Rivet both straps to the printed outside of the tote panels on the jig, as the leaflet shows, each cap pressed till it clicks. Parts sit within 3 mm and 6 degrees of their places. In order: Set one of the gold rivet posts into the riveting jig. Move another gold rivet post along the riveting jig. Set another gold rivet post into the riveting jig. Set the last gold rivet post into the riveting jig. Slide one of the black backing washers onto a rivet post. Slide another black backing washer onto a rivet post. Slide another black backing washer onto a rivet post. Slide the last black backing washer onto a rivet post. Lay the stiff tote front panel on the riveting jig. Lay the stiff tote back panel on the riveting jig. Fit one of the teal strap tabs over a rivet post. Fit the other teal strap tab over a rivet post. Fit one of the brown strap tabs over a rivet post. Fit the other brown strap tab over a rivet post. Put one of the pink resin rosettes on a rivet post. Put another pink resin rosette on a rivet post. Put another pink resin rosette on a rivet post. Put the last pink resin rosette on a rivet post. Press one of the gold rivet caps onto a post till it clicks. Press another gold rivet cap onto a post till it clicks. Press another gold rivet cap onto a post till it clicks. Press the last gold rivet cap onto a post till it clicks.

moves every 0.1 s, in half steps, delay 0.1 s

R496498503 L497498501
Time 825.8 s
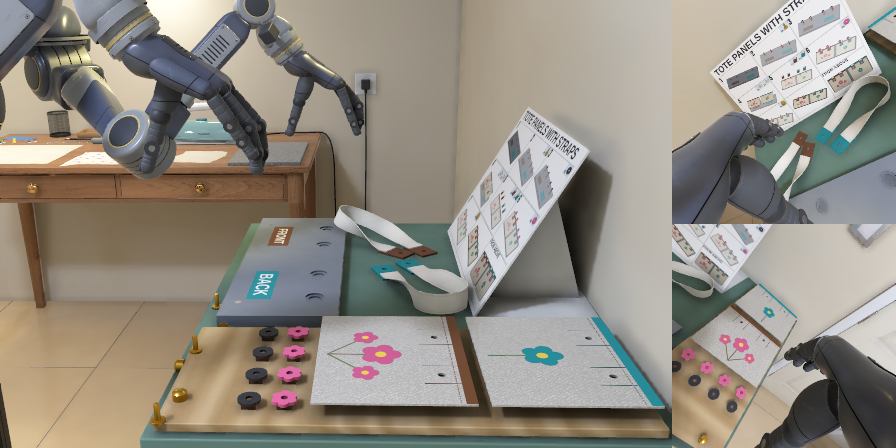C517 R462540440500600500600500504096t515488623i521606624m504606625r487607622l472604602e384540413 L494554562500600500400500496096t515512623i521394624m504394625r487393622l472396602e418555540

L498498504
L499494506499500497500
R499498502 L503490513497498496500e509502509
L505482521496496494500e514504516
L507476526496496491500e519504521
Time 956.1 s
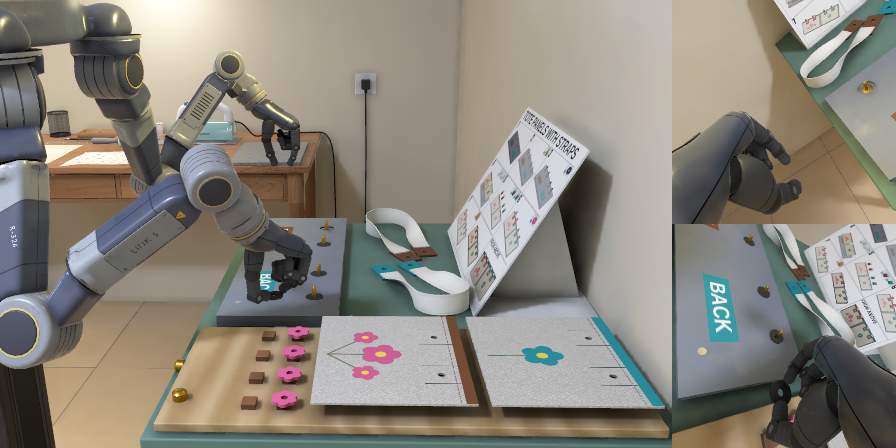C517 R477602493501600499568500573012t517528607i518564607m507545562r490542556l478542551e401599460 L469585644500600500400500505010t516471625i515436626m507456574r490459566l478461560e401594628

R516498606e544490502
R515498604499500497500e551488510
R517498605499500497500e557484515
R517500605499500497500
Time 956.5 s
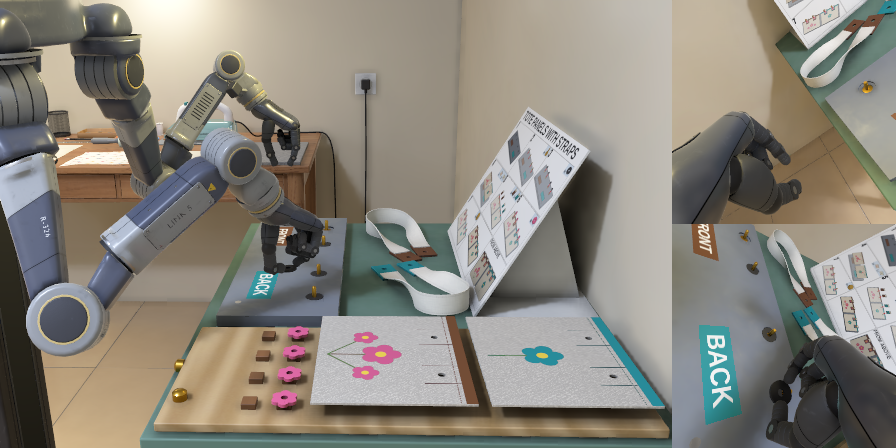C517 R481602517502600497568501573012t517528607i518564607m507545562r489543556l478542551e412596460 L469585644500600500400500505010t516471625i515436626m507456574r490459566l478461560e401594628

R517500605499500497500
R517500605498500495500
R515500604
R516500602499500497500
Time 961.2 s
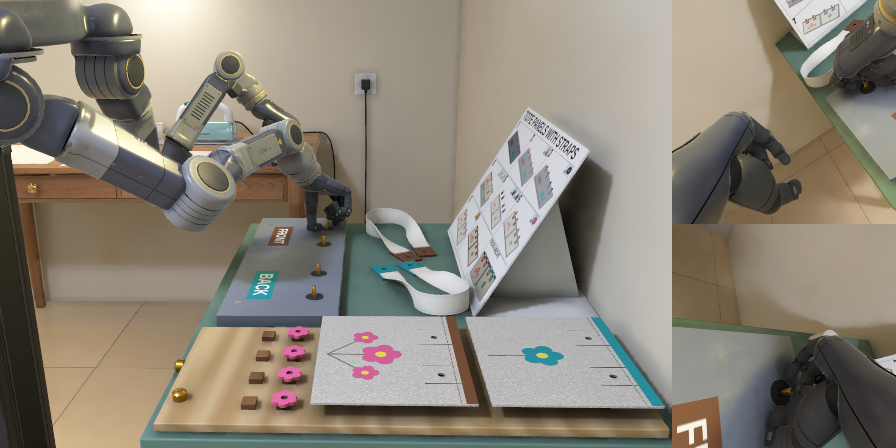C517 R495613602509599492568500573020t516523606i517572608m506544574r490540566l479540559e445569513 L469585644500600500400500505010t516471625i515436626m507456574r490459566l478461560e401594628

R494446504
R492440503
R492446503
R495462502
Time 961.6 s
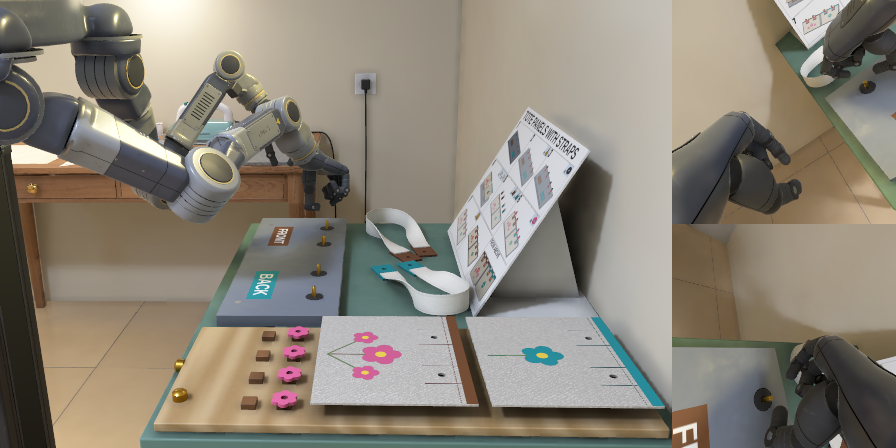C517 R494601603509599492568500573019t516523606i517571608m506544574r490540566l479540559e447566514 L469585644500600500400500505010t516471625i515436626m507456574r490459566l478461560e401594628

R497480501
hold
R496498498
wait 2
Rt501498505i499504506
Rt501489514i498514515
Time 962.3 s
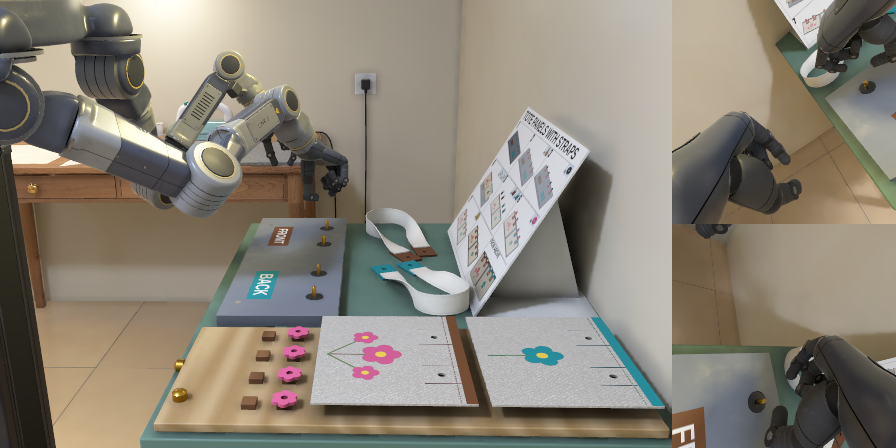C517 R493598603509599492568500573019t516523606i517571608m506544574r490540566l479540559e448564515 L469585644500600500400500505010t516471625i515436626m507456574r490459566l478461560e401594628

Rt500477517i498526516
Rt499470511i500528508
Rt501476503
Rt499488499
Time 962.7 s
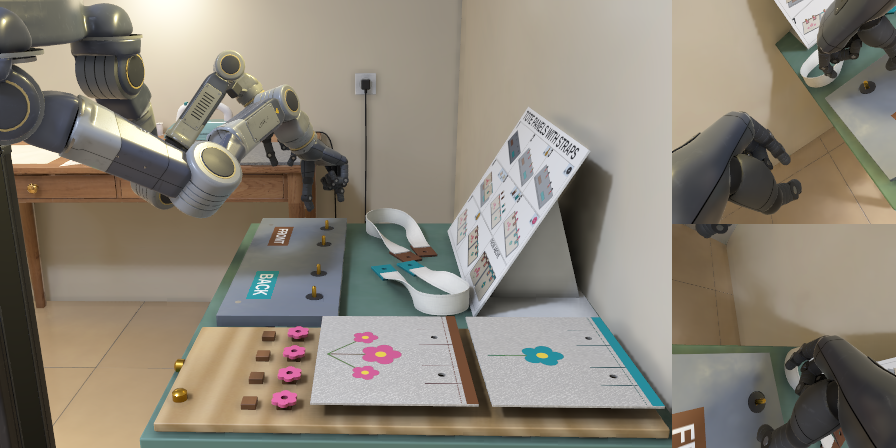C517 R493598603509599492568500573056t517500624i514599625m506544574r490540566l479540559e448564515 L469585644500600500400500505010t516471625i515436626m507456574r490459566l478461560e401594628

hold
hold
R501498471500502500500t499503501i500496501 L504498473t500503500i500497500
R503498441502508501500t499512501i500489501 L512500445t500511500i500489500
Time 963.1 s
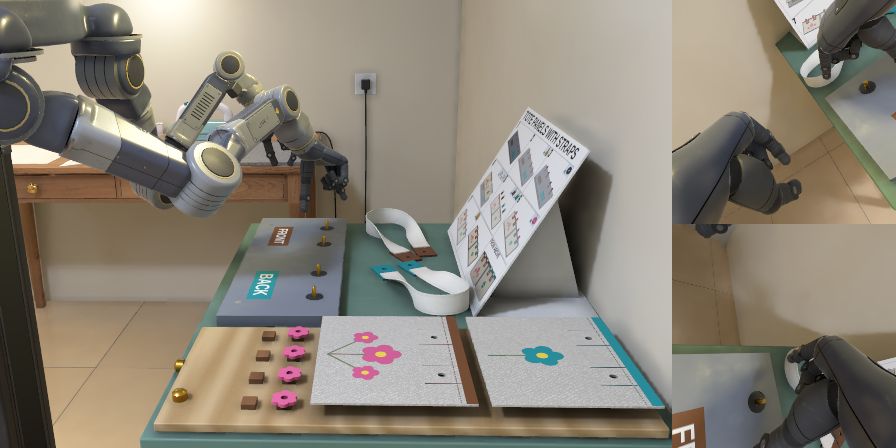C517 R493598603509599492568500573071t516488623i515605624m506544574r490540566l479540559e448564515 L469585644500600500400500505010t516471625i515436626m507456574r490459566l478461560e401594628

R505498413504512502500t500515501i500488501e505532431 L519500418498500499500t500519500i500481500
R506498398504514502500t500512500i500494500e500536420 L525498401t500521500i500479500
R507500392504514502500t500503500i500495500e491538420 L525500396
R507500392504514502500t500502500i500495500e485538423 L525502396498500499500
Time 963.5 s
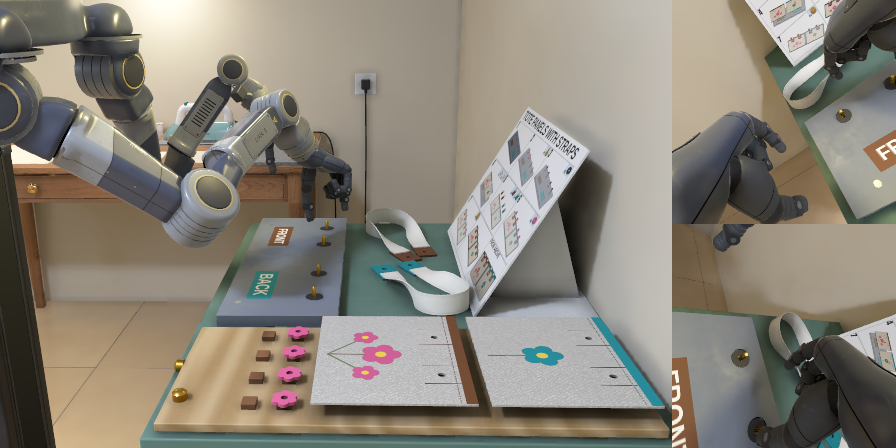C517 R495597583508600494575498566050t515504625i515593625m506544574r490540566l479540559e448571500 L475586625500600499400500505041t515491625i515415626m507456574r490459566l478461560e404596623

R507498392502514501500t500506500i500491500m500500498r500500498l500500499e478536427 L527500397
R507498392502516501500t500503500i500497500m501500500r500499500l500499500e474532431 L525500396497500501500
R508498390504516502500t500499500i500502500m500500501r500500501 L525500396
R506500389504514502500m500500501r500500501 L525502396496500498500
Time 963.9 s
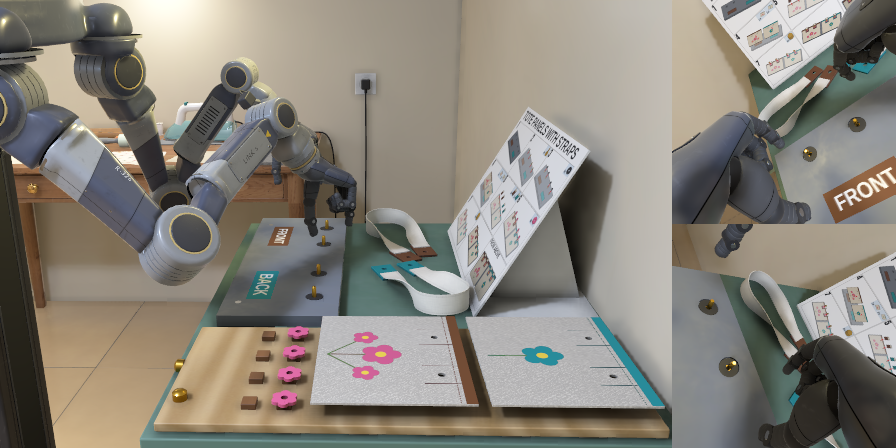C517 R497597559507600496582497557043t515507625i515586625m506544574r490540565l478539559e444580483 L481586602500600497400500505047t515496625i515411626m507456574r490459566l478461560e410596620

R506500389501514503500 L525502396
R507498392501514503500 L525500396498500499500
R507498392504516502500 L527500397498500499500e558480487
R507500392504516502500 L527502397496500498500e558478482
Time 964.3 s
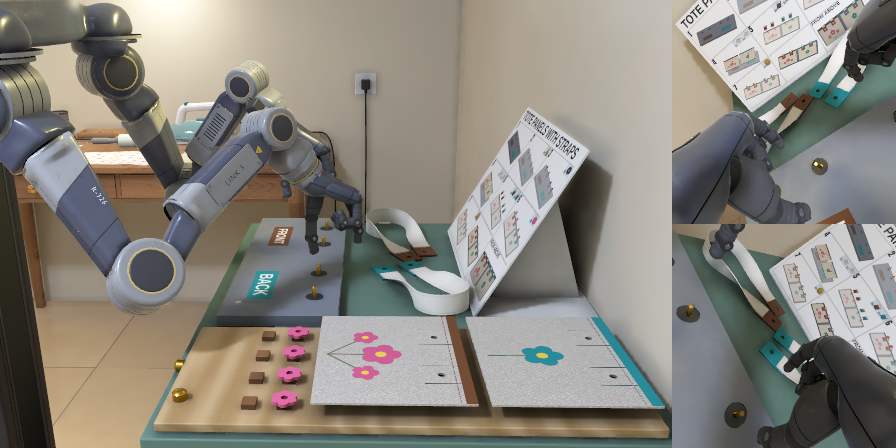C517 R499597535505600498588497547047t516505625i515589625m506544574r490540566l478539559e434586471 L487587579500600496400500505047t515496625i515411626m507456574r490459566l478461560e421594616

R506500394504514502500 L524502398
R506498394504514502500e462510463 L524500398
R507498392502516501500e466506465 L525500396496500498500
R507500392502514501500 L525500396
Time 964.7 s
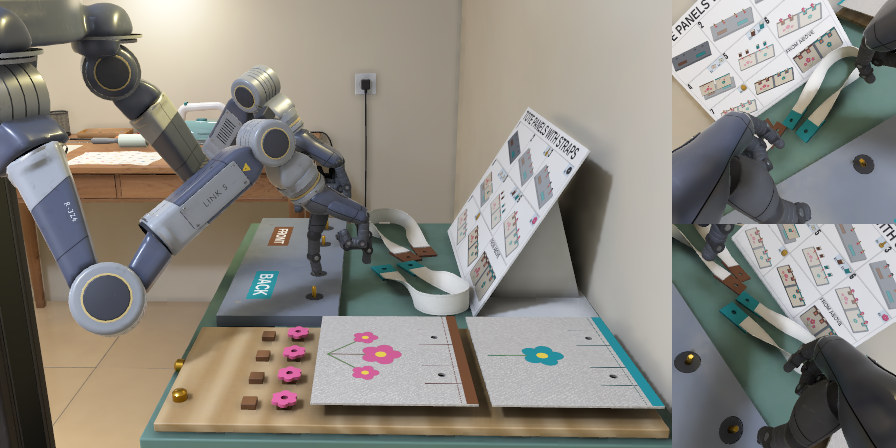C517 R501597511504600501593496536047t516505625i515589625m506544574r490540566l478539559e425590462 L494587556501600495400501505047t515496625i515411626m507456574r490459566l478461560e434589610

R506500394504514502500 L526500399
R506498394504516502500 L526500399496500498500
R506498394504516502500 L526500399
R506498394504514502500 L525500401e539464439
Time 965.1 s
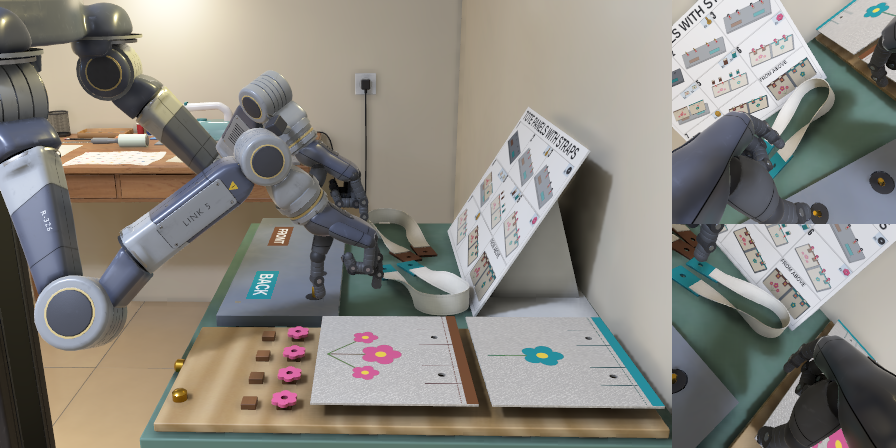C517 R503597486503600503597496525047t516505625i515589625m506544574r490540566l478539559e418592457 L500588532501600493400501505047t515496625i515411626m507456574r490459566l478461560e445583598

R508498394502514501500 L526502399496500500500e535460439
R508498394502516501500 L526502399
R506498394504516502500 L525506401
R506498394504514502500e496482467 L524512402496500498500
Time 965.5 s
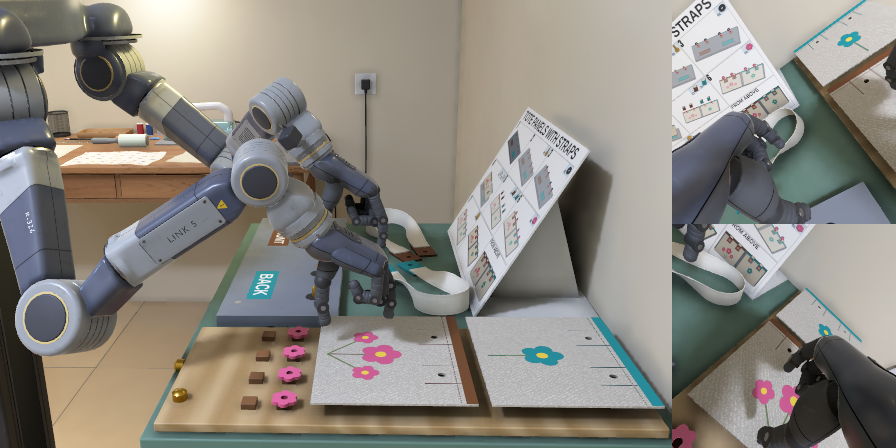C517 R505597462502600506599497514047t516505625i515589625m506544574r490540566l478539559e415591452 L506588509500600492400501505047t515496625i515411626m507456574r490459566l478461560e453574583

R508498394503514499500e499480466 L523526409
R507500396503514499500e502480470 L521542421
R506502398504516502500 L513550451
R504504402504516502500 L504546482
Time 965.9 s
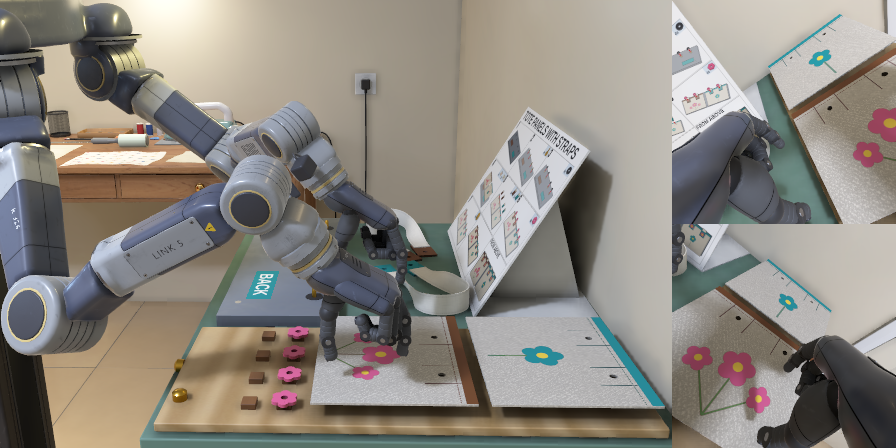C517 R507598438502600509600498503047t516505625i515589625m506544574r490540566l478539559e414587445 L511596489500600491400501505047t515496625i515411626m507456574r490459566l478461560e454567567

R504510426500510500500 L500528500
R503514454500506500500 L500508504
R500510478 L499500506498500499500
R498502495498502499500
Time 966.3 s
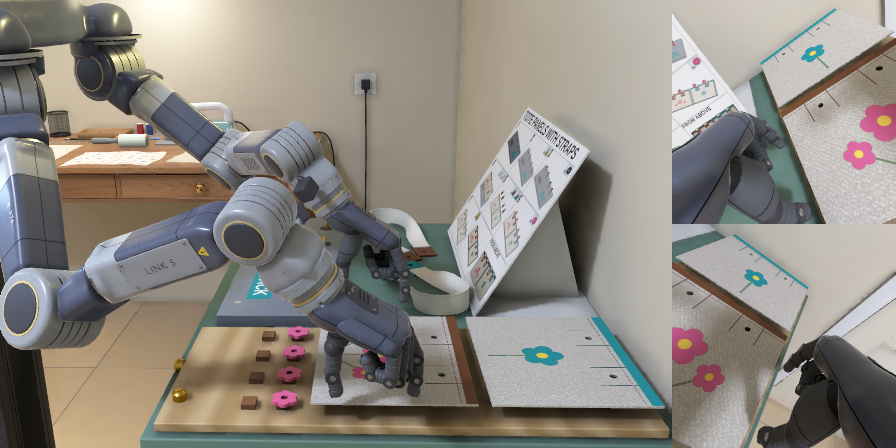C517 R509601423502599511600499496047t516505625i515589625m506544574r490540566l478539559e416583441 L512601488501600490400502505047t515496625i515411626m507456574r490459566l478461560e453568565

hold
hold
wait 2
R500498504
R499498506 L498498504
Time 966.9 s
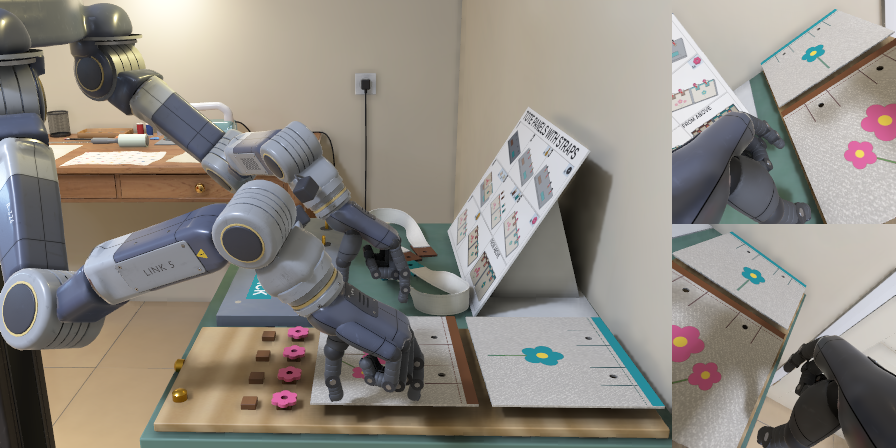C517 R509601423502599510600498495047t516505625i515589625m506544574r490540566l478539559e415583441 L512601488501599490400502505047t515496625i515411626m507456574r490459566l478461560e453568566

R499498506
hold
hold
hold
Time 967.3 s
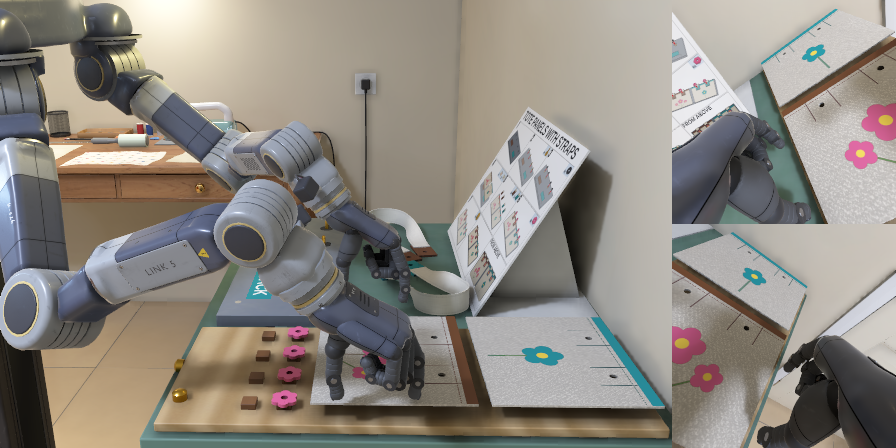C517 R509601424502599510600498495047t516505625i515589625m506544574r490540566l478539559e416583441 L512601488501599490400502505047t515496625i515411626m507456574r490459566l478461560e453568566

R498512504501500498500 L497512501
R498526504 L497526501499500497500
R498530504 L499532502
R498526504 L499526502
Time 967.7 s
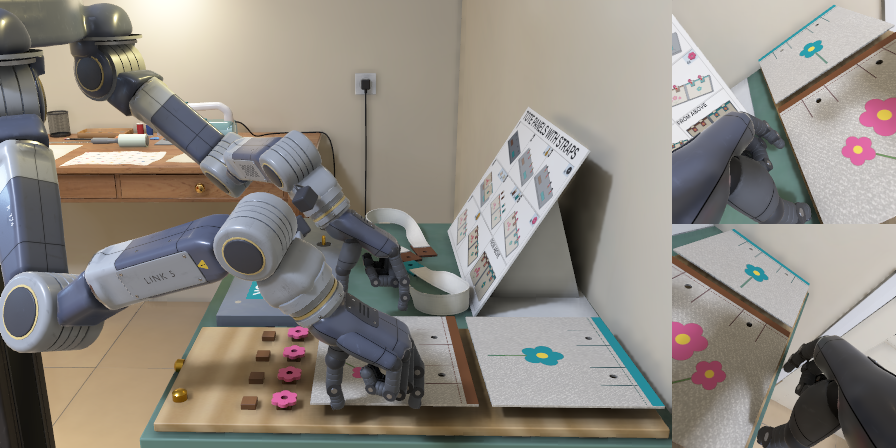C517 R509605424503599511600498495047t516505625i515589625m506544574r490540566l478539559e415585442 L512605488502599490400503505047t515496625i515411626m507456574r490459566l478461560e452570566

R498514508 L497516496
R497504510 L496504494
R499498511 L497496492
R499496511 L499496493
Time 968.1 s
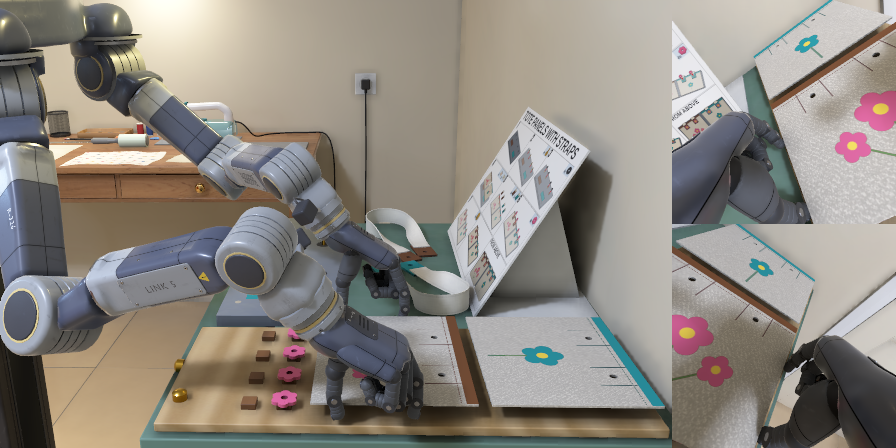C517 R509608425503599511600498495047t516505625i515589625m506544574r490540566l478539559e414586444 L512608487502599490400503505047t515496625i515411626m507456574r490459566l478461560e451571565

R497498510 L498498495
R498496508 L497496496t501499500i500502500
R498478508 L495478497t502494500i501506500m500500498r500500498l501500498
R494460508 L491460500500502500500t502489500i501511500m500500497r500500497
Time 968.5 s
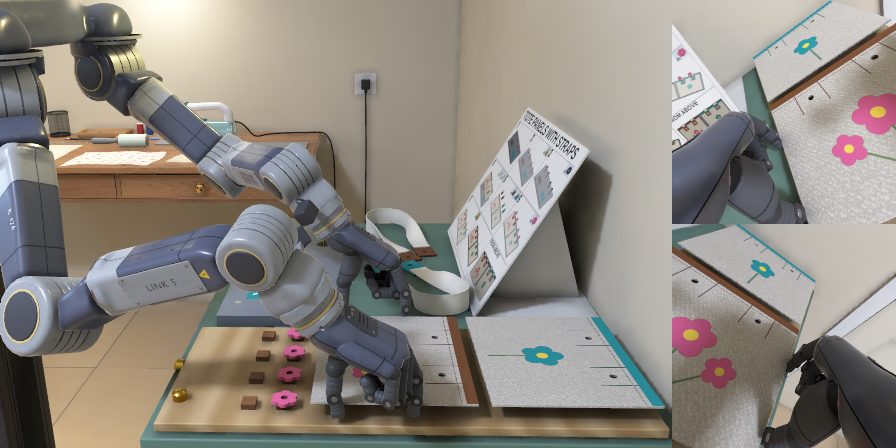C517 R509607426503599510600498495047t514505625i514589625m506544574r490540566l478539559e414587444 L512608486502599490400503504046t513495625i514412626m507456574r490459566l478461560e451570564

R479458516 L476458508m500500497r500500497l501500497
R459466524t503500500 L456466516t502495500i501504500m500500497r500500497e504508520
R436478535t504500500e461524512 L433478527t501501500i501498500m500500497r500500497l500500498
R420488543t505500500 L416486534t501504500i501497500m500500497r500500497l500500498
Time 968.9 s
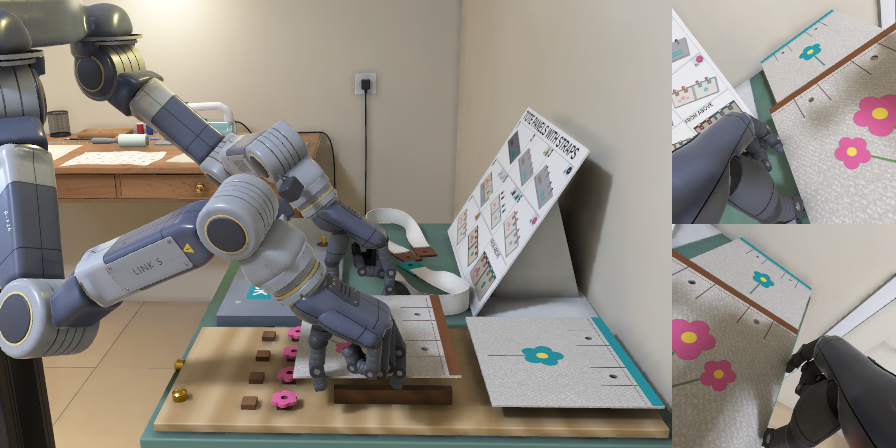C517 R504600428503599510600497495047t512504624i514589625m506544574r490540566l478539559e412587444 L508601488502599490400503505034t514487625i514419626m507456570r490460562l479461557e452570567

R413492548 L411492540t501505500i501496500r500499498l500499498
R415496554t505500500 L414496547t502505500r500499500l500499499
R425498565t505500500 L424498558t502504500i501497500m500500502r500500502l500500501
R437498576t506500500i502501501 L435498568t502504500l500501502
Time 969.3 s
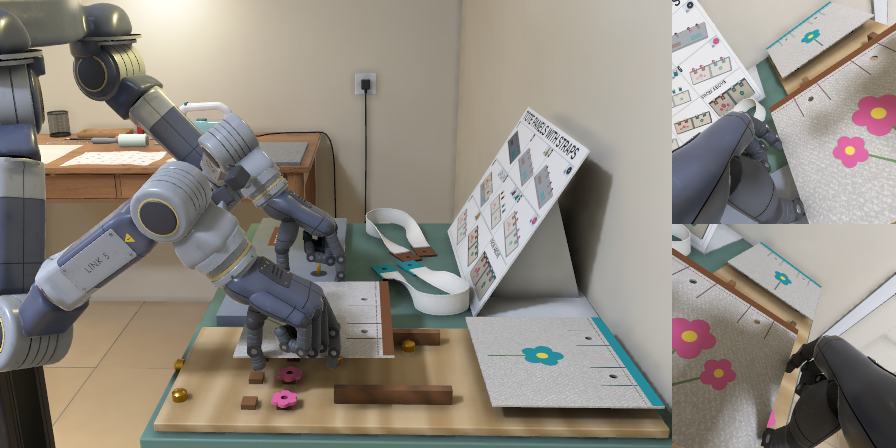C517 R484598439504599510600497494047t513504624i514589625m506544574r490540566l478539559e401595452 L487599499503599489400503505040t513491625i514415625m507456568r490459560l479460555e447580575

R450498587 L447498579i501498500m500500503r500500502e471536557
R462498595 L459498587r500500502l500500502e467534562
R472498600t505501500 L468500591i501498500m500500502e458534562
R479498601t502504501i500499500 L476500593r500500502e452532561
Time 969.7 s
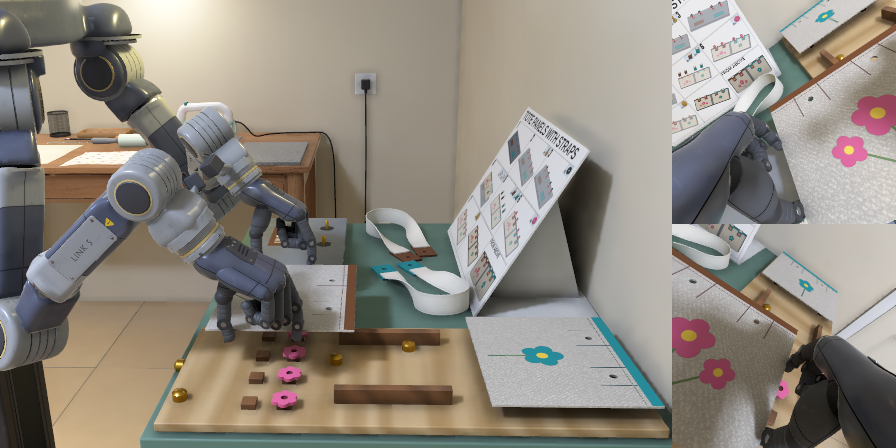C517 R474598457504599510600497494048t515504624i515589626m506544574r490540566l478539559e394601464 L477598517502599489400503505043t513492625i514413625m507456571r490459563l478460557e440589588

R485500602t501509501i500495500m500500497r500501498l501501498 L483500592m500500502
R489500602t501509500i500493500r500500497 L488500592t502502500l501500501
R494500602m500500497r500500497l501501497 L493500595
R498500602t502503500m500500497r500500497 L496500594
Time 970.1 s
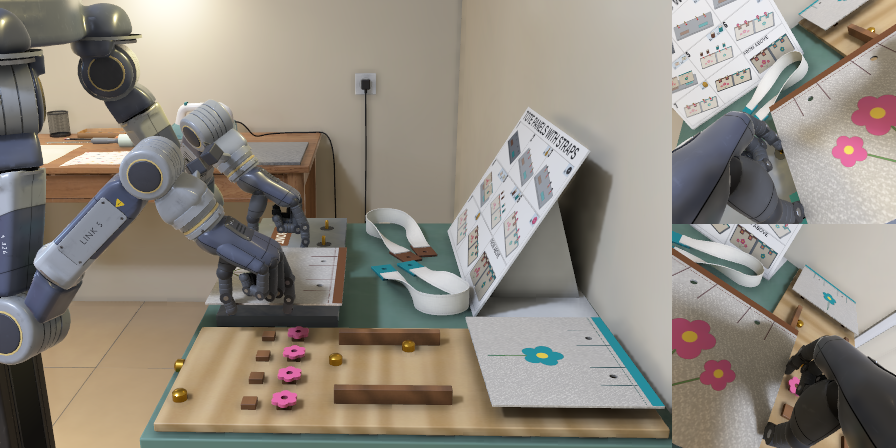C517 R471598478503599510600498494039t513511624i514586626m506544572r490540564l479540558e391604474 L475599538502599489400503505043t512493625i514413625m507456573r490459564l479460558e426596601

R498500602t502498500i501498500m500500497r500500497l500500498 L497500595
R498498602t502497501i501500500m500500497r500500497l500500498 L497500595e423518511
R499498600t502497500i501501500r500501498 L497500595e429514498
R501500601t502497500i501502500m500500501r500501500l500500501 L498500593t503502500e435512483
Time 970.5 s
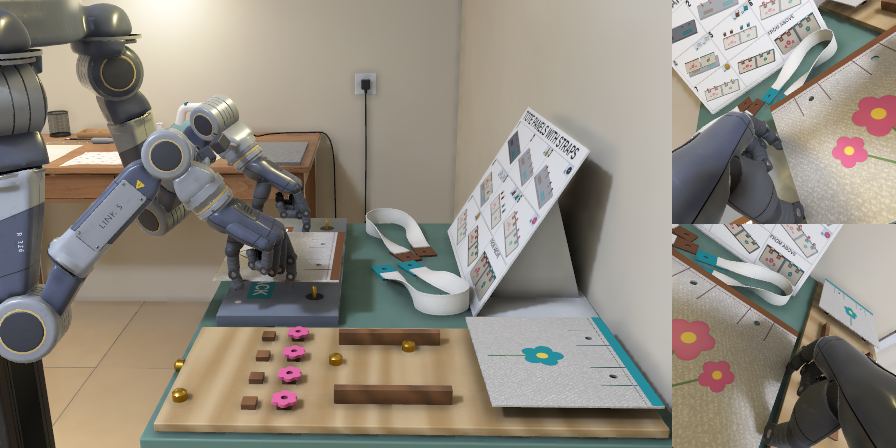C517 R471598499503599510600498494040t513509625i514585626m506544568r490540560l479540555e393604475 L474599559502599489400503505044t512493624i514413625m507456573r490459565l479460558e408602605

R499500600i501502500m500500502r500500502 L498500593e447508476
R499500600t502497500i501502500m500500503l500500502 L498498593e463504479
R499500600i501502500r500500502 L498500593e479500487
R499500600i501502500m500500502r500500502l500500502 L498500593499500502500e490500497
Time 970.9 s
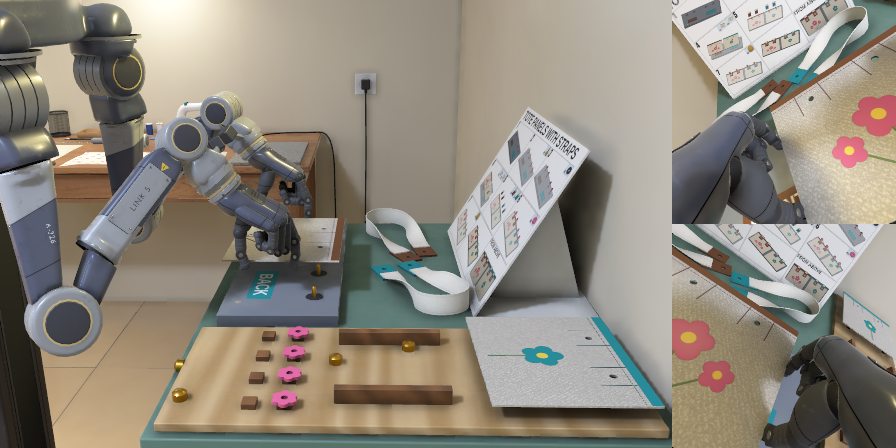C517 R472599521503599510600498494042t513508624i514586626m506544570r490540562l478540556e405601472 L475599581502599490400503505044t512494624i514413625m507456573r490459565l479460558e396604601

R499500600i501502500 L497500595e497498510
R499500600t502498500i501502500m500500502 L498500593
R499500600r500500501e572468545 L498500593
R498502597 L497502590
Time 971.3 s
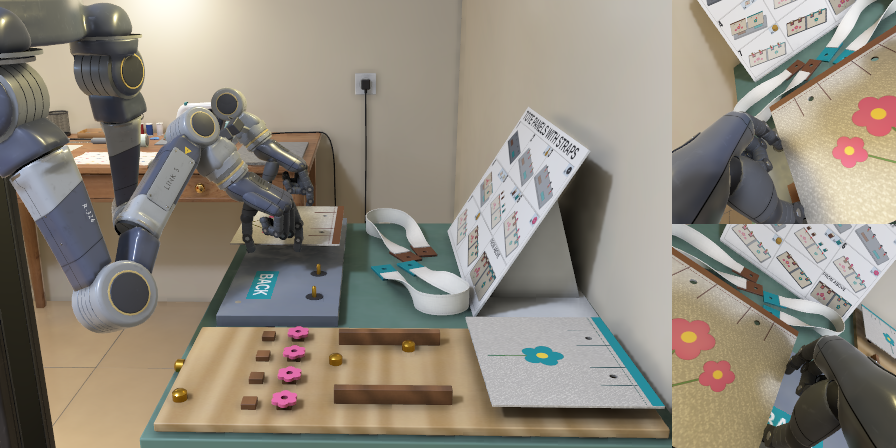C517 R472599542503599510600498494043t513507624i514587626m506544572r490541564l478540558e422596477 L475599602501599489400502505044t512494624i514413625m507456573r490459565l479460558e395603602

R497506586t502498500 L498506580
R498510571i501502500 L497512564
R498518548 L497520541
R497524528r500500501l501499501 L498524521
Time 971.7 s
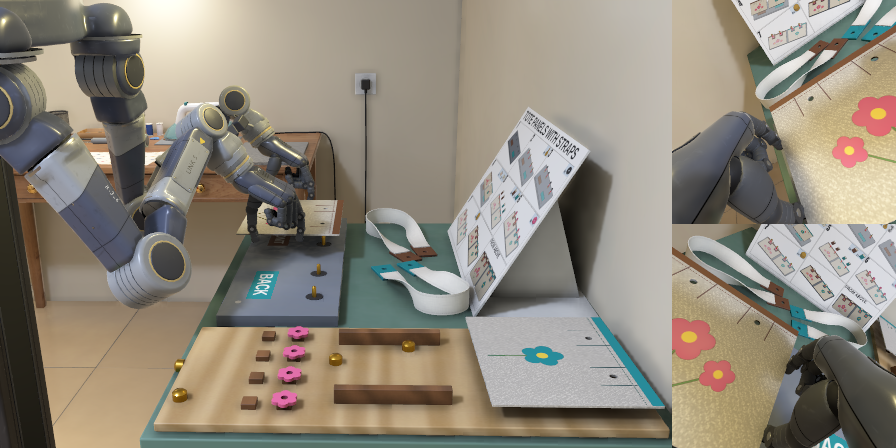C517 R472601559503599510600498495044t513507624i514587626m506544573r490541564l478540558e431590488 L475602619501599489400502504044t512494624i514413625m507456573r490459565l479460558e395602608

R498516513 L497516505
R498504504
hold
R499498502500500500500
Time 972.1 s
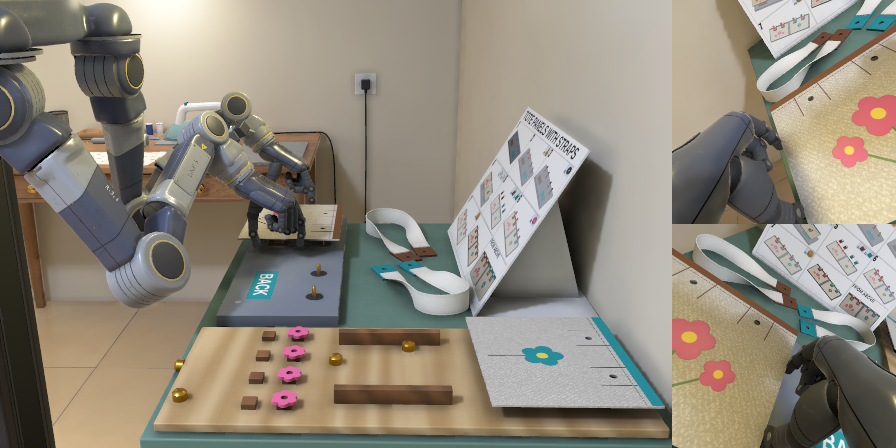C517 R472604562503599510600498495044t513507624i514587626m506544573r490540565l479539559e431591489 L475604621501599489400502504044t513494624i514413625m507456573r490459565l479460558e394603606

R499498502
hold
R497500501 L498500495
R498506499 L501506494500502500500
R501510498 L504510491500504500500
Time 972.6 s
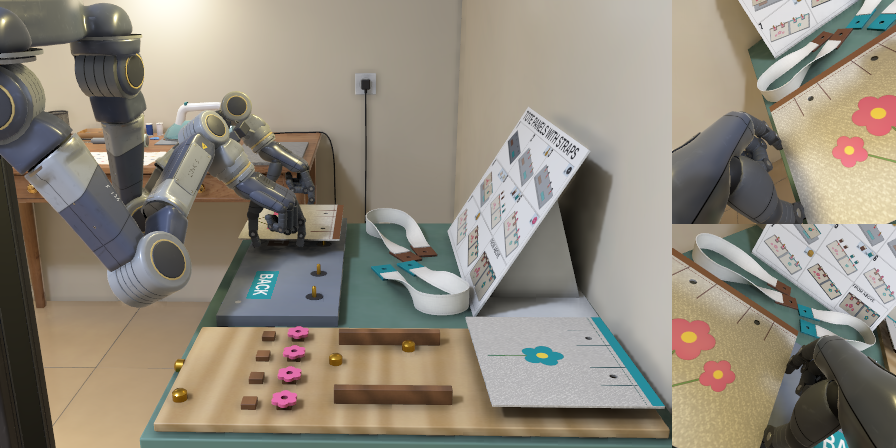C517 R472604562503599510600498494044t513507624i514587626m506544573r490540565l479539559e431591490 L475605621501599489400502504044t513494624i514413625m507456573r490459565l479460558e394603606

R501510498500502500500 L502510492
R498508499 L499508493
R497506501 L498508495
R497508501 L498508495
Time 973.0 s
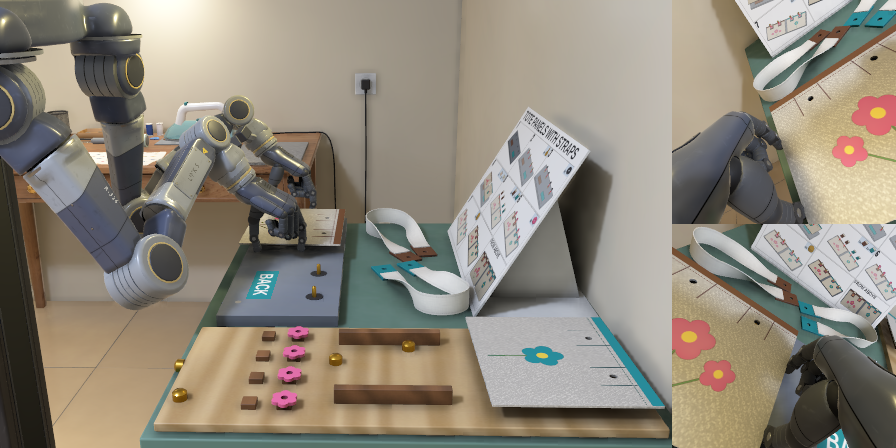C517 R472607561502600510600498493044t513507624i514588626m506544573r490540565l479539559e430591489 L476607621501599489400502506044t513494624i514413625m507456573r490459565l479460558e394603605

R497506501 L498506495
R500504500 L498504495
R500502500
L496502496
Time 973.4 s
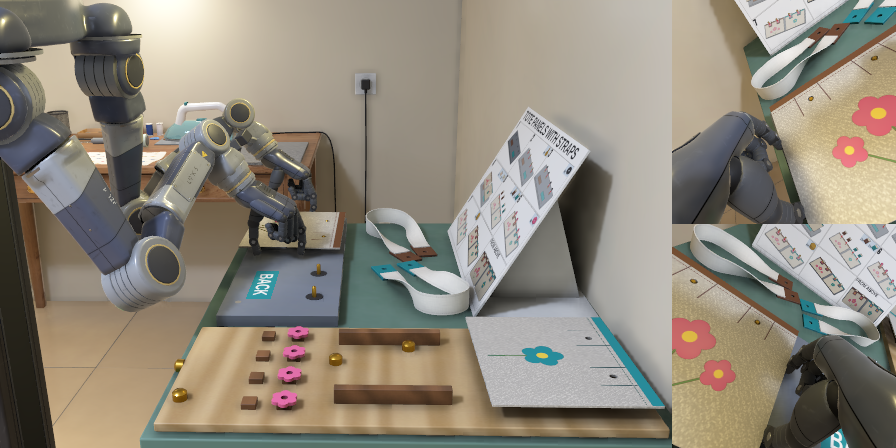C517 R472608561502600510600498493044t513507624i514588626m506544573r490540565l479539559e429592489 L476609621501599489400502506044t513494624i514413625m507456573r490459565l479460558e394603604

R497500496 L496500498
R498500495 L499498502
R497498492 L498498504
R498498490 L499500506
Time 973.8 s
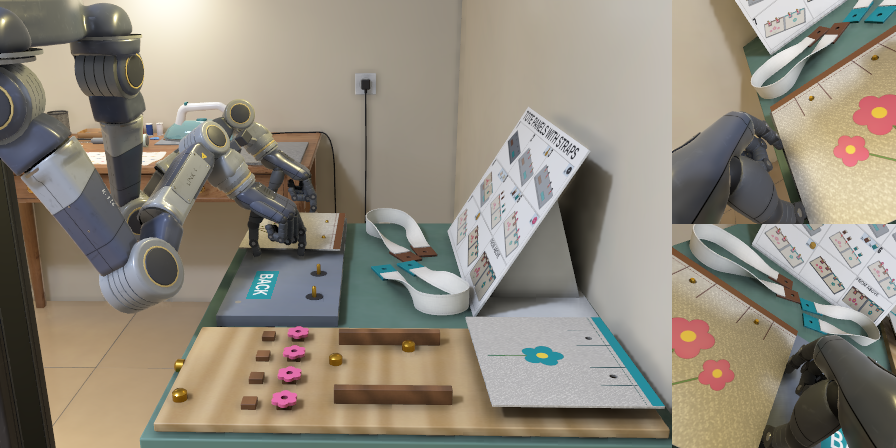C517 R472609561503599510600498493045t514506624i515588626m506544573r490540565l479539559e428592488 L476609621501599489400502506045t514494624i514412625m507456573r490459565l479460558e394603604

R497500492t500498500i500501500m500500501r500500501 Li500499500m500500501r500500501l500501501
L497498501t500501500
Rt500499500m500500501
hold
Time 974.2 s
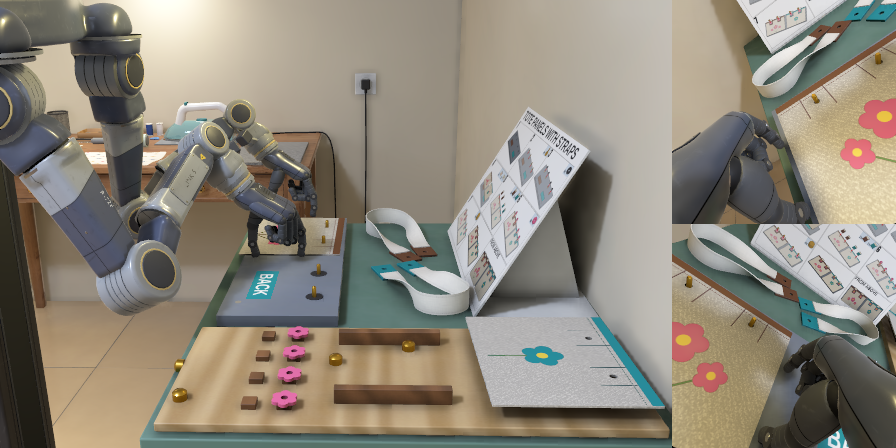C517 R472609560503599510600498493047t515505624i515589626m506544574r490540566l479539559e428593487 L476609623501599489400502506046t515495625i515411625m507456574r491459565l479461559e394603604

hold
hold
R498498495
R498500495 L498498495
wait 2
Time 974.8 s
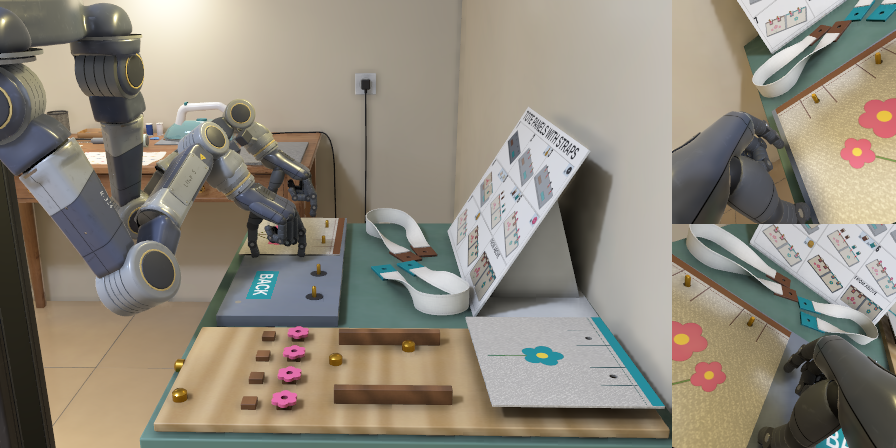C517 R472609559503599510600498493047t515504624i515589626m506544574r490540566l479539559e427593487 L476609622501599489400502506047t515495625i515411625m507456574r491459566l479461559e394603604

R499500497
hold
R498494499 L498492499
R496478498 L498476499
R498458499e526484506 L498458499
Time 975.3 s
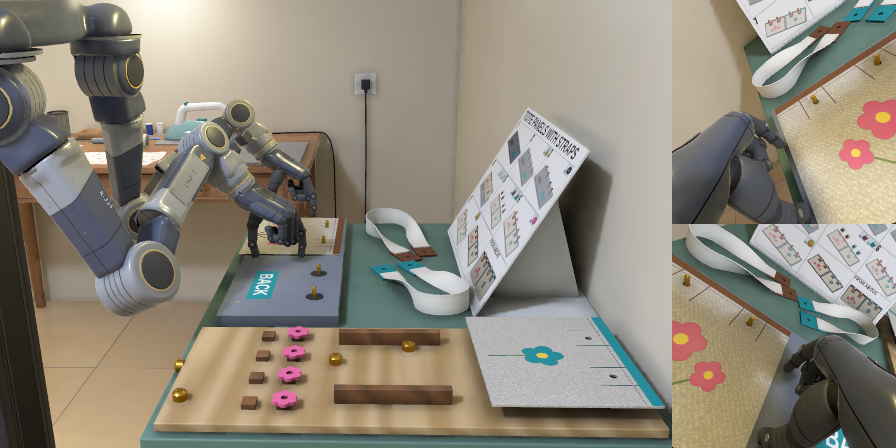C517 R472608559502599510600498493047t515504624i515589626m506544574r490540566l479539559e428593487 L476609622501599489400502506047t515495625i515411625m507456574r491459566l479461559e394603604

R498440499e535476511 L498440499
R498436499e534474517 L499436497
R498450499 L497448496
R499468497 L496466498
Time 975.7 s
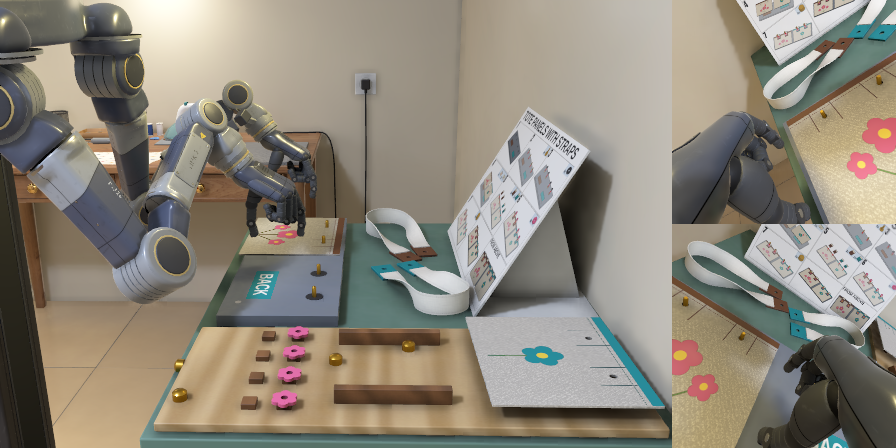C517 R472597559503599510600498493047t515504624i515589626m506544574r490540566l479539559e434588490 L476597622501599489400502506047t515495625i515411625m507456574r491459566l479461559e398600614

R499484497 L498484499
hold
hold
hold
